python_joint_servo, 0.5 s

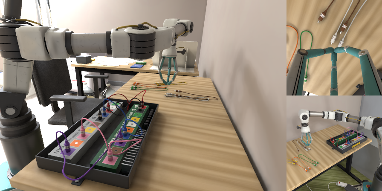R joints 106 28 -78 60 -96 100 -15, 734 -144 75, 0 0 -100, -69 -73 0, 0, tips 0 -7 198, 6 3 198, -6 3 198. Torso joints 152. Base. Camera 187 -887 346, 44 82 -36, 89 -46 2
arm.servo_j([1.845, 0.486, -1.369, 1.044, -1.678, 1.745, -0.266])
arm.gripper.move(0.000)
arm.move_thumb(0.000, -0.007, 0.198)
arm.move_index(0.006, 0.003, 0.198)
arm.move_middle(-0.006, 0.003, 0.198)
torso.move(0.152)
base.move(0.000, 0.000, 0.000)

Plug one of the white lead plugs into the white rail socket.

arm.servo_j([1.830, 0.478, -1.374, 1.020, -1.686, 1.724, -0.310])
arm.gripper.move(0.007)
arm.move_thumb(0.000, -0.010, 0.199)
arm.move_index(0.009, 0.005, 0.199)
arm.move_middle(-0.009, 0.005, 0.199)
